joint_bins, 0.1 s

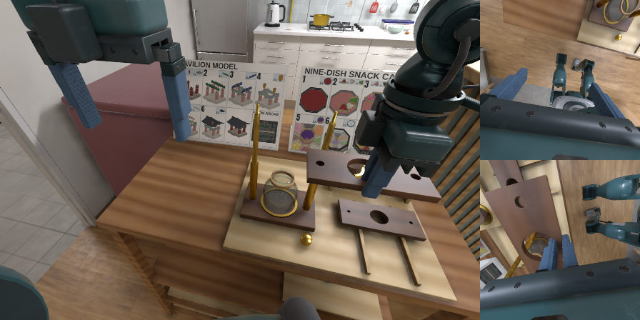R joints 119 38 -98 113 -65 91 164, 377 -120 254, 0 0 -100, -100 0 0, 10. L joints 151 49 -110 118 -43 98 -115, 297 190 366, 0 0 -100, 0 -100 0, 110. Torso joints 385. Base. Camera 112 20 492, 75 18 -64, 23 -97 0

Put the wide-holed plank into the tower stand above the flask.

132 116 132 113 134 134 127 1 128 128 128 128 128 128 128 255 128 128 128 128
